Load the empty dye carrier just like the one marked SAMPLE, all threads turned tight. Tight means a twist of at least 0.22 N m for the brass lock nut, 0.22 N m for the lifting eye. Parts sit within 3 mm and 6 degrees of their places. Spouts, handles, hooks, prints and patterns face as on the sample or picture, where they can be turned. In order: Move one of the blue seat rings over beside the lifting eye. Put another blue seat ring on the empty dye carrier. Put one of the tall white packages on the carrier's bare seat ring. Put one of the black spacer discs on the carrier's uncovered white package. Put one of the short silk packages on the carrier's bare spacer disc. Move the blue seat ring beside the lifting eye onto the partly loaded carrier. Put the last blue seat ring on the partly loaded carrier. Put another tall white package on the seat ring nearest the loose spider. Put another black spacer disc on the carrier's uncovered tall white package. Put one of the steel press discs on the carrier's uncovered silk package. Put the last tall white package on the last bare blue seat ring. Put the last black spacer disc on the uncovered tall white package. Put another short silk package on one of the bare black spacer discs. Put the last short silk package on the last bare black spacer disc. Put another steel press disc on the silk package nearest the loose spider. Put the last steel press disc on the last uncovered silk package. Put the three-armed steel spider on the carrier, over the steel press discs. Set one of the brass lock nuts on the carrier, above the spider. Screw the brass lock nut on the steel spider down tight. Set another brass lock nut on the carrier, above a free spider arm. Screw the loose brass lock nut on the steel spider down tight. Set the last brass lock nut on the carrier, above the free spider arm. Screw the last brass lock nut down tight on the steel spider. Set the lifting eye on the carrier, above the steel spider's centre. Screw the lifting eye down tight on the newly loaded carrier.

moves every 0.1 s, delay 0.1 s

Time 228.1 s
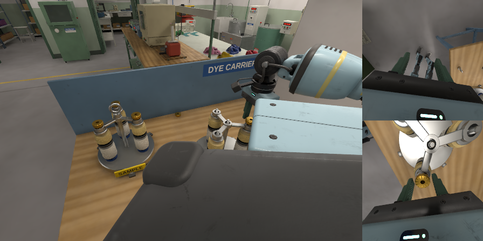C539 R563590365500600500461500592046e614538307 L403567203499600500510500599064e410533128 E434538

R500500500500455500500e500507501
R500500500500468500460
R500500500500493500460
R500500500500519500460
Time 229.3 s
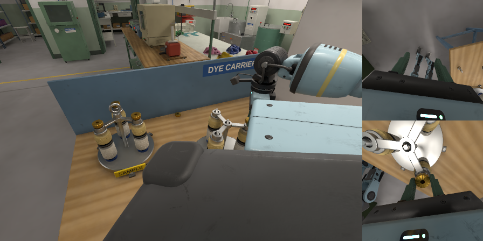C539 R563590365500600500544500590035e613536307 L403567203499600500510500599064e410533129 E434538

R499500500500556500500e499492499
R499500500500556500500
R499500500500556500500e499492499
R499500500500556500500
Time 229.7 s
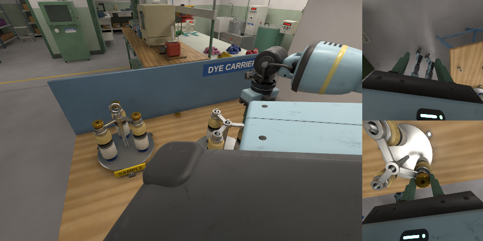C539 R563590365500600500596500528035e613532306 L403566203499600500510500599064e410533129 E434538

R499500500500556500500e499491499
R499500500500556500500
R499500499499556501500e498491499
R499500499500556501500
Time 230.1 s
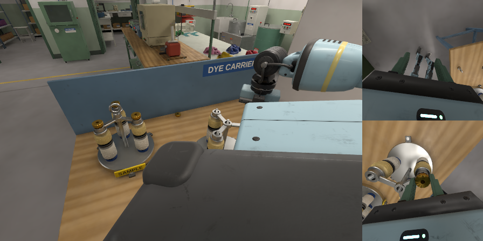C539 R563590365500600500586500448035e612528306 L403566203499600500510500599064e410533129 E434538

R499501499500556500500e497490500
R499501500500556500500
R499501500499556501500e497489500
R499501500499555501500
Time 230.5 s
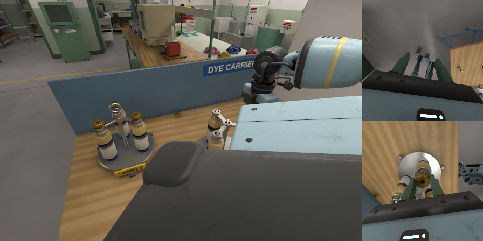C539 R563590365500600500520500402035e611523306 L403567203499600500510500599064e410533129 E434538

R499501499500546500500e497491500
R499501500500534500500
R499501500499519500500
hold
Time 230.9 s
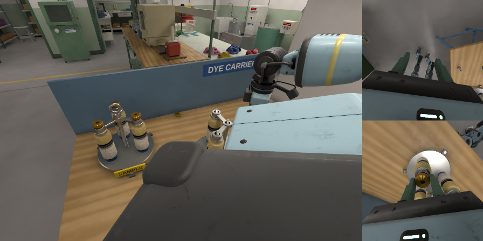C539 R563591365500600500460500408035e609519306 L403567203499600500510500599064e410533129 E434538

hold
R500500500500500500500
hold
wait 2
R499500500500487500511
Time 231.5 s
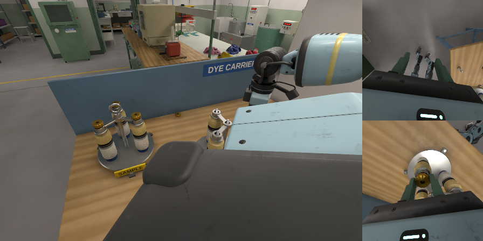C539 R563590365500600500458501409035e609518306 L403567203499600500510500599064e410533129 E434538

R499501500500472500500
R499501500500459500500e504512500
R500500500500450500500
R500499500500445500500e505514500
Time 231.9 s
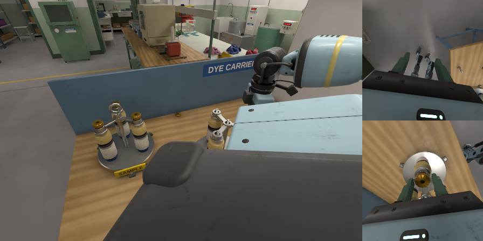C539 R563591365500600500502500400046e610520306 L403567203499600500510500599064e410533129 E434538

R500499500500444500500
R500500500500444500500e503512501
R500501500500444500500
R500500500500444500500e503512500
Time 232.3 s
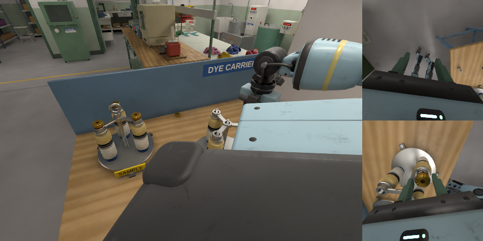C539 R563591365500600500575500434046e612526306 L403567203499600500510500599064e410533129 E434538

R501500500500444500500
R500500500500444500500e502511501
R500500500500444500500
R500500500501444500500e502510500
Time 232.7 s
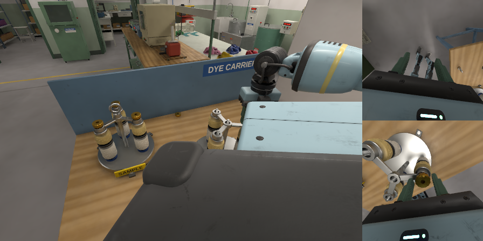C539 R563590365500600500599500511046e613530306 L403567203499600500510500599064e410533129 E434538

R500500500501444500500
R500500500500444500500e501510502
R500500500500444500500
R500500501500444500500e501509501
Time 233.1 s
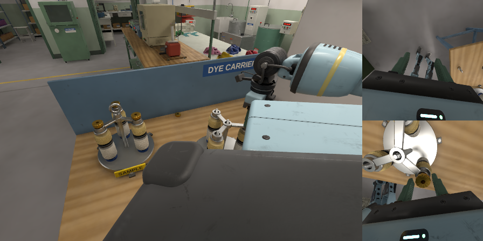C539 R563591365500600500559500580046e613535307 L403567203499600500510500599064e410533129 E434538

R500500500500444500500
R500500500500444500500e501508501
R500500500500444500500
R500500500500444500500e500508501
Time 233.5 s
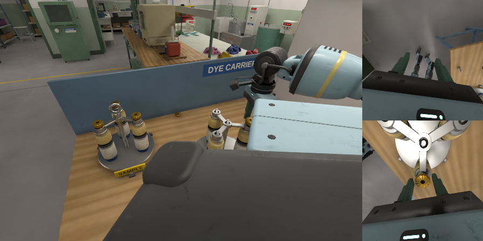C539 R563591365500600500481500598046e614538307 L403567203499600500510500599064e410533129 E434538

R500500500500446500500
R500500500500454500500e500506501
R500499500500468500460
R500500500500493500460
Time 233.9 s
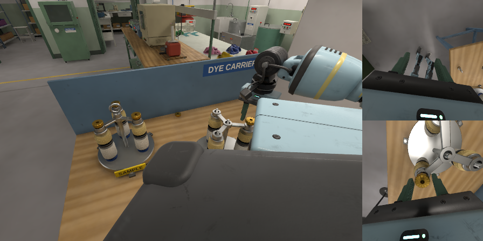C539 R563591365500600500421500561046e614540307 L403566203499600500510500599064e410533129 E434538

R500500500500519500460e500499500
R499500500500539500465
R499501500500551500500e500495500
R499501500500556500500
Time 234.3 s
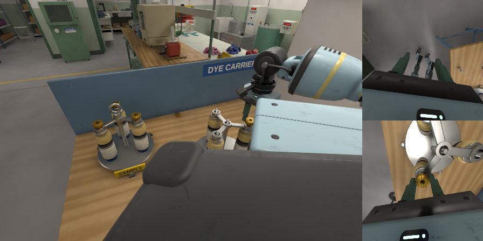C539 R563591365500600500445500584034e614540307 L403567203499600500510500599064e410533129 E434538

R499501500500556500500e499494499
R499501500500556500500
R499501500500556500500e499494500
R499501500500556500500
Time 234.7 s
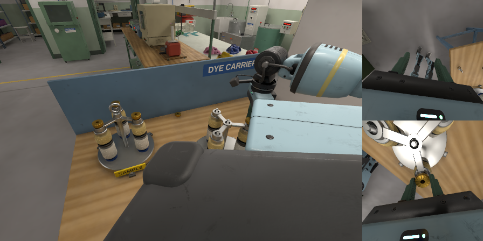C539 R563590365500600500525500597034e613536307 L403566203499600500510500599064e410533129 E434538

R499501500500556500500e499493500
R499501500500556500500
R499501500499556501500e499493500
R499501500500556501500
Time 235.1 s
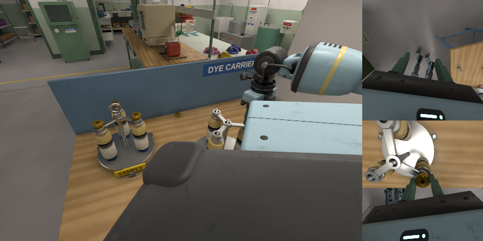C539 R563591365500600500593500538034e613532306 L403567203499600500510500599064e410533129 E434538

R499501500500556500500e499492500
R499501500499556500500
R499501500500556501500e498491499
R499501500500556500500
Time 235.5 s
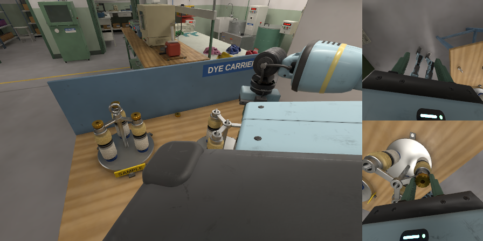C539 R563591365500600500594500467034e612530306 L403567203499600500510500599064e410533129 E434538

R499501500499556500500e498491500
R499501500500556501500
R499501500500557501500e497490499
R499501500499556500500
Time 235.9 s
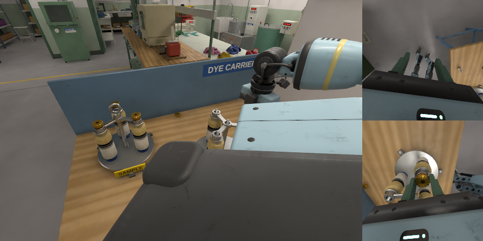C539 R563591365500600500539500408034e611525306 L403567203499600500510500599064e410533129 E434538

R499501500500554500500e497490500
R499501500500546501500
R499501500500533501512
R499501500500507500500
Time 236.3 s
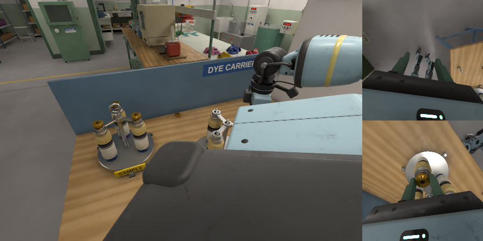C539 R563591365500600500469500405034e610520306 L403567203499600500510500599064e410533129 E434538

R500501500500481500500e502507500
R500500500500460500500
R500500500500449500500e504513500
R500500500500445500500
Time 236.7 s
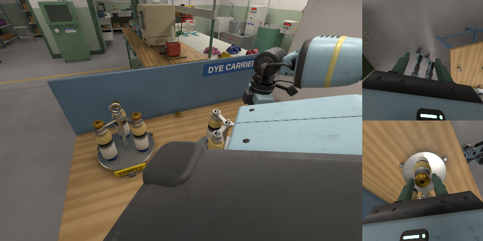C539 R563591365500600500502500400046e610521306 L403567203499600500510500599064e410533129 E434538

R500500500500444500500e504513500
R500500500500444500500
R500500500500444500500e503512501
R500500500500444500500
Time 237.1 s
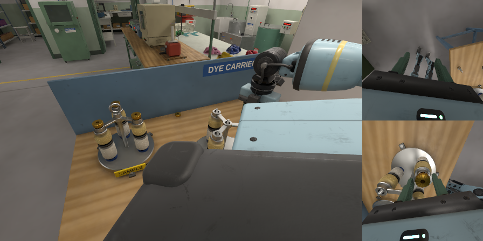C539 R563591365500600500575500434046e612526306 L403566203499600500510500599064e410533129 E434538

R500500500500444500500e503511500
R500500500500444500500
R500500500500444500500e502510500
R500499501501444500500
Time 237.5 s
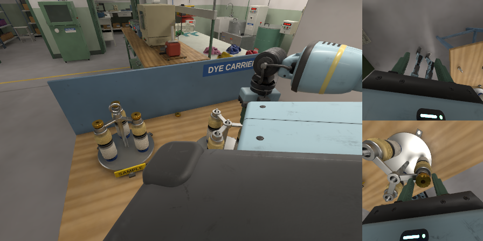C539 R563591365500600500599500511046e613531306 L403567203499600500510500599064e410533129 E434538

R500500500500444500500e502510500
R501500500500444500500
R500500500500444500500e502509501
R500500500500444500500
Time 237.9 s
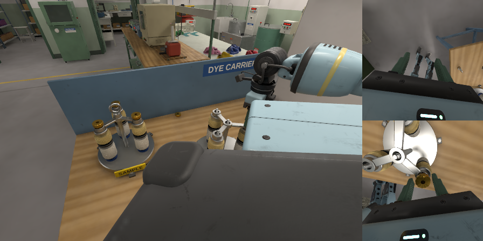C539 R563591365500600500559500581046e613534306 L403566203499600500510500599064e410533129 E434538

R500500500500444500500e501509501
R500500500500444500500
R500500500500444500500e500508501
R500500500500444500500
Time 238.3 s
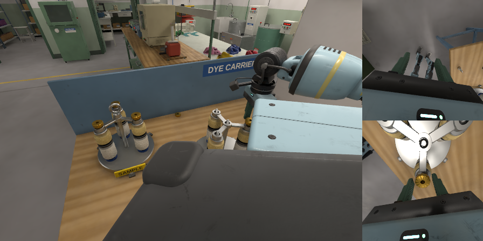C539 R563591365500600500480500598046e614538307 L403567203499600500510500599064e410533129 E434538

R500500500500446500500e500507501
R500500500500455500500
R500500500500466500500
R500500500500481500500
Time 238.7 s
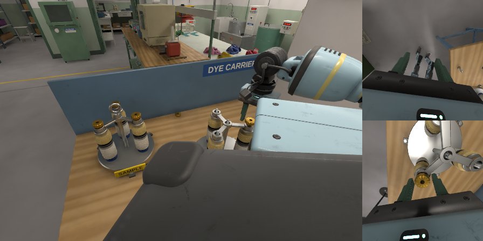C539 R563591365500600500421500561046e614541307 L403567203499600500510500599064e410533129 E434538

hold
R500500500500499500500
hold
hold
R500500500500513500460e500502501
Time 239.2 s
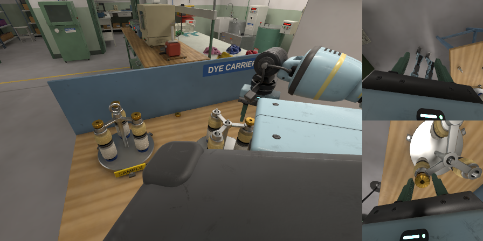C539 R563591365500600500414500551046e614541307 L403567203499600500510500599064e410533129 E434538

R500500500500527500460
R500500500500541500460e500496499
R500501500500551500490
R500501500500555500490e499495500
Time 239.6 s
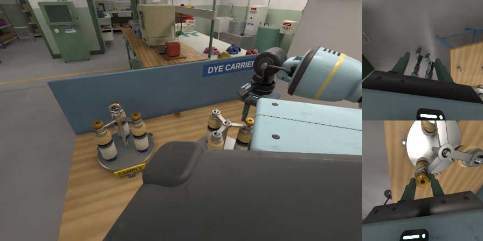C539 R563591365500600500438500578035e614540307 L403567203499600500510500599064e410533129 E434538

R500501500500556500490
R499501500500556500500e499494500
R499501500500556500500
R499501500500556500500e499494500
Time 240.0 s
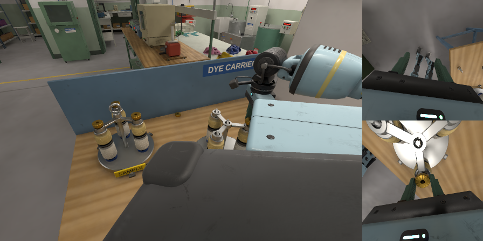C539 R563591365500600500515500599035e613537307 L403567203499600500510500599064e410533129 E434538

R500501500500556501500
R500501500500556501500e500493498
R499501500499556500500
R499501500499556500500e499492501
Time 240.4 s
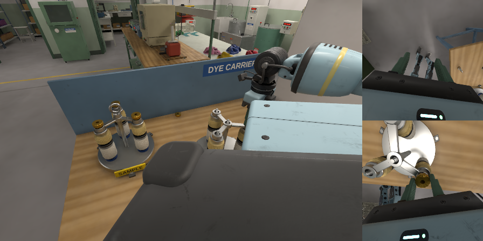C539 R563591365500600501583500556035e613534306 L403567203499600500510500599064e410533129 E434538

R499501500500556500500
R499501500500556500500e499493499
R499501500500556500500
R499501499500556500500e498492499
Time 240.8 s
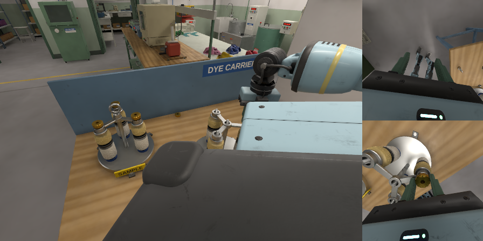C539 R563591365500600500597500477035e612530306 L403567203499600500510500599064e410533129 E434538

R499501499500556500500
R499501499500556501500e498490499
R499501500500556501500
R499501500499556501500e497490500
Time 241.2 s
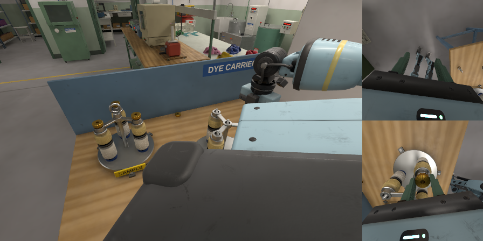C539 R563591365500600500548500413035e611525306 L403567203499600500510500599064e410533129 E434538

R499501500499555500500
R499501500500546500500e497492500
R499501500500532500511
R499501500500506500500
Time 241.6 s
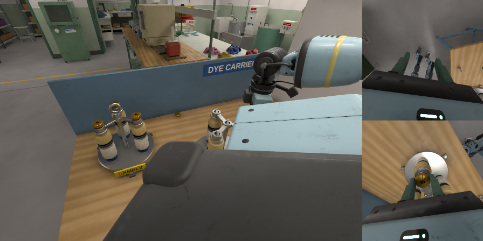C539 R563591365500600500474500403035e610521306 L403567203499600500510500599064e410533129 E434538

R500501500500481500500
R500500500500461500500e504511500
R500500500500449500500
R500500500500445500500e504513500
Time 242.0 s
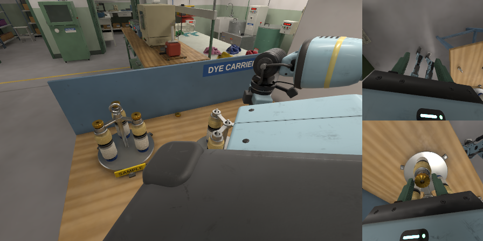C539 R563591365500600500492500400046e610522306 L403567203499600500510500599064e410533129 E434538

R500500500500444500500
R500499500500444500500e503512500
R500499500500444500500
R500500501500444500500e503511500
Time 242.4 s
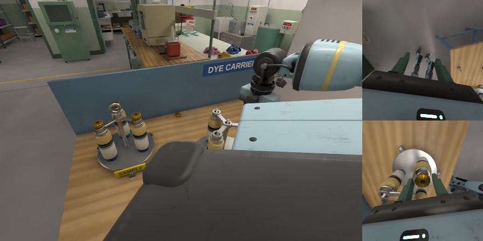C539 R563591365500600500568500426046e612527306 L403567203499600500510500599064e410533129 E434538

R500500500500444500500
R500500500500444500500e503511500
R500500500500444500500
R500500500500444501500e502510500
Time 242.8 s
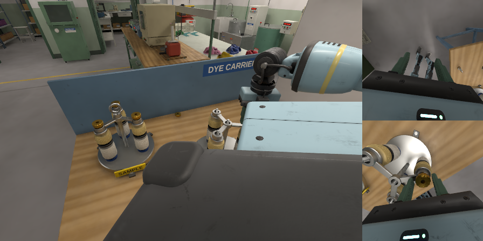C539 R563591365500600500600500500046e613531306 L403567203499600500510500599064e410533129 E434538

R500500500500444500500
R500500500501444500500e501509500
R500500500500444500500
R500500500500444500500e501509501
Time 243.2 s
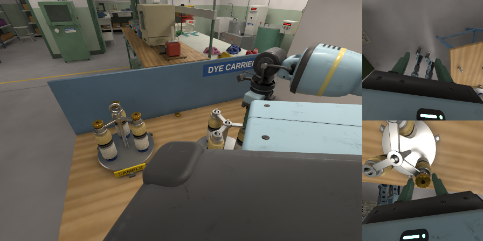C539 R563591365500600500567500574046e613535307 L403567203499600500510500599064e410533129 E434538

R500500500500444500500
R500500500500444500500e501508501
R500500500500444500500
R500500500500444500500e500507501
